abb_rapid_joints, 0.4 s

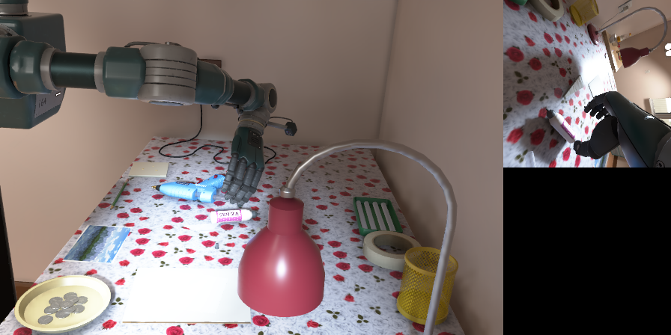R joints 91 3 -109 70 -92 116 -55, 513 -17 814, -43 -15 -89, 34 -94 -1, 57, tips 15 11 124, 21 82 125, 4 83 125, -12 84 122, -27 85 109. Torso joints 588. Camera 587 -990 1249, -4 93 -36, 100 6 4
MoveAbsJ [91.2,3.2,-108.9,70.0,-92.3,115.9,-54.6], vmax, fine, tool0;
g_MoveTo 57.2;
Set_thumb [15.1,10.6,124.4];
Set_index [21.2,82.5,125.4];
Set_middle [3.6,83.0,125.2];
Set_ring [-12.4,83.5,121.5];
Set_little [-27.4,85.1,109.1];
Set_torso [588.3];

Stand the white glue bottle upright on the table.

MoveAbsJ [90.9,-0.4,-110.7,63.4,-88.8,116.4,-53.8], vmax, fine, tool0;
Set_thumb [15.1,11.0,123.7];
Set_index [21.2,82.7,125.4];
Set_middle [3.7,83.2,125.3];
Set_ring [-12.4,83.3,121.5];
Set_little [-27.7,85.7,109.0];
Set_torso [590.6];
